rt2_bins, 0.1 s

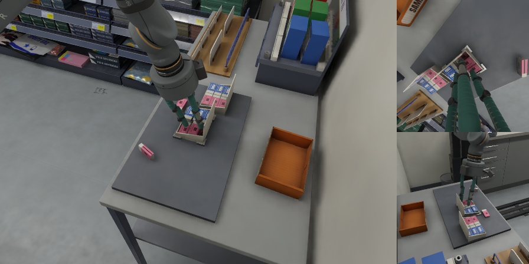R 599 -247 913, 15 -25 -96, -99 -3 -15, 37. Camera 122 -396 1483, 60 17 -78, 31 -95 4

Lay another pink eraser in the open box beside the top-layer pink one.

0 121 135 128 131 134 144 181
